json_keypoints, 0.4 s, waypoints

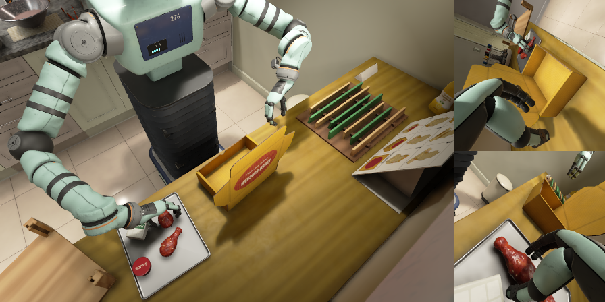R 511 -297 766, 12 6 -99, 11 99 7, 54, tips 13 6 104, 18 72 105, 3 73 105. L 500 142 895, 34 3 -94, -16 99 -3, 40, tips 13 -13 104, 18 -65 105, 4 -65 106. Base. Camera 822 -278 1445, -47 33 -82, 60 80 -3
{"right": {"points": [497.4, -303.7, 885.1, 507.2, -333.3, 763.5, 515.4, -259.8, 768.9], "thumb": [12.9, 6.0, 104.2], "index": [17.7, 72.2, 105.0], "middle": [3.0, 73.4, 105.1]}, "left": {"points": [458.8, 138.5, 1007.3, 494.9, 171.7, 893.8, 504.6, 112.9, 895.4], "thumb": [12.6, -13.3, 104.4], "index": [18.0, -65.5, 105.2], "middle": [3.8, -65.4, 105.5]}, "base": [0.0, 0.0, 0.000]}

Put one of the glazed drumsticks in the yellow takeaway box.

{"right": {"points": [497.4, -303.7, 885.3, 508.1, -325.4, 764.2, 514.5, -267.8, 768.4], "thumb": [13.0, 14.2, 104.2], "index": [17.7, 63.3, 105.0], "middle": [3.1, 65.2, 105.1]}, "left": {"points": [458.8, 138.3, 1007.3, 495.0, 171.5, 893.8, 504.7, 112.9, 895.3], "thumb": [11.9, -13.6, 104.4], "index": [17.9, -65.8, 105.3], "middle": [3.8, -65.5, 105.5]}, "base": [0.1, 0.0, 0.000]}
